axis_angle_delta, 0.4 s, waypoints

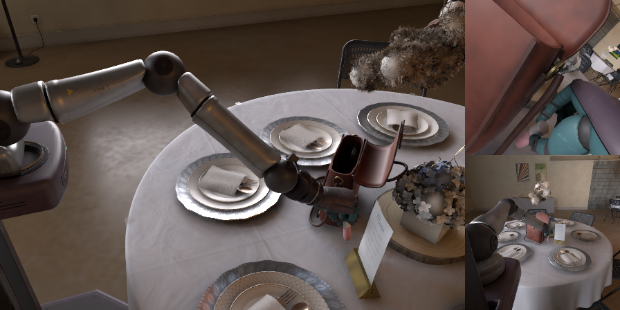R 792 -229 74, 33 -8 -94, 88 -33 34, 6, tips 15 31 124, 16 61 125, 7 44 64, -10 41 57, -22 41 52. Camera 287 -842 788, 26 78 -57, 95 -32 -1

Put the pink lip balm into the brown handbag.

position: -2.4 0.5 8.4; rotation: -0.34 -0.07 0.94 5.2; gripper: 0.0; thumb: 0.1 1.0 -0.3; index: 0.1 -1.0 -0.3; middle: 0.0 0.1 -0.1; ring: -0.1 0.2 -0.2; little: 0.0 0.0 -0.1
